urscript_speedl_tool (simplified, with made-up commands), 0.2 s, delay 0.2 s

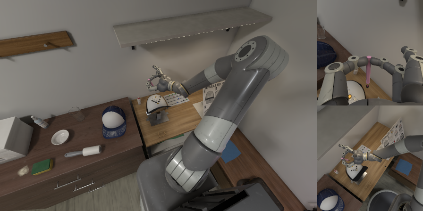R -63 595 673, -78 25 58, 51 -28 81, 3, tips 0 -17 158, 30 94 176, 0 9 161, -30 95 177. Camera 1710, 0 80 60, 100 0 0

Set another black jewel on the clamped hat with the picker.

speedl(in_tool([0.063, -0.187, 0.005, 0.22, -0.09, -0.28]), a=5)
rq_move(255)
set_thumb([0.000, 0.000, 0.000])
set_index([0.000, 0.000, 0.000])
set_middle([0.000, 0.000, 0.000])
set_ring([0.000, 0.000, 0.000])
